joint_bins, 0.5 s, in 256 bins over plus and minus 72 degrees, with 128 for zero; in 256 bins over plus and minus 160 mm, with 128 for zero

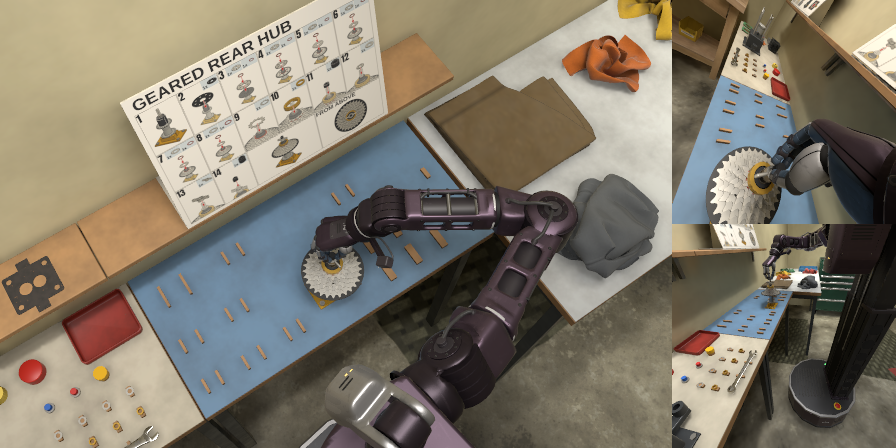R joints 47 79 -52 131 81 -54 2, 390 -201 979, 0 1 -100, 67 74 1, 6, tips 13 30 104, 20 46 105, 5 50 105, -8 36 47, -18 35 43. Torso joints 686. Base. Camera 16 119 2256, 30 -26 -92, -67 -74 -1

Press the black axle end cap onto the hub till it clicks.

127 128 127 128 127 129 128 0 127 129 127 128 128 128 128 128 128 128 128 129 128 128 128 128 128 128 128
